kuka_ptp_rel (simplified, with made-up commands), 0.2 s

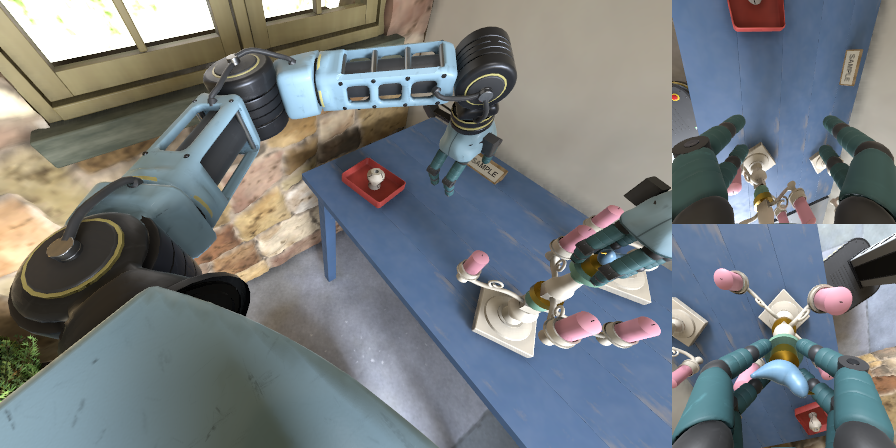R joints 110 39 -101 96 106 -90 -88, 487 -152 1081, 0 0 -100, -81 59 0, 25, tips 19 -20 131, 19 20 131, -19 20 131, -19 -21 131. L joints 92 33 -83 92 -103 82 43, 573 91 1066, 35 -10 -93, 89 -26 37, 80, tips 18 48 131, 19 -48 131, -19 -49 131, -19 48 131. Torso joints 730. Base. Camera 112 45 1421, 46 36 -81, 61 -79 0

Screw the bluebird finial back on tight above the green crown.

R: PTP_REL {A1 -1.20, A2 0.17, A3 1.65, A4 0.23, A5 -1.04, A6 -0.93, A7 -24.12}
R: GRIP(24.8)
L: PTP_REL {A1 -0.05, A2 0.01, A3 -0.03, A4 0.02, A5 -0.05, A6 -0.06, A7 0.01}
L: GRIP(80.6)
